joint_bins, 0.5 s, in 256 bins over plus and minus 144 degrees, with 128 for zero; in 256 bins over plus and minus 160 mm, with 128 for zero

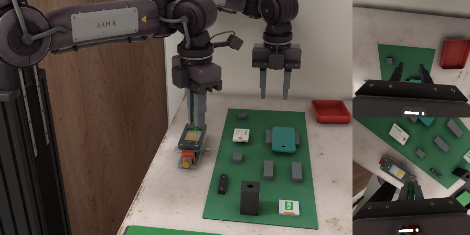R joints -2 5 -53 96 68 -92 123, 318 -26 103, -1 0 -100, 67 -74 0, 13. L joints 8 6 0 76 -46 -81 -45, 470 216 65, 0 0 -100, 100 1 0, 42. Torso joints 890. Base. Camera 464 -847 496, -20 88 -42, 98 21 -4

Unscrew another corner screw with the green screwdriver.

127 127 129 127 128 129 137 1 128 128 128 128 128 128 128 97 128 128 128 128
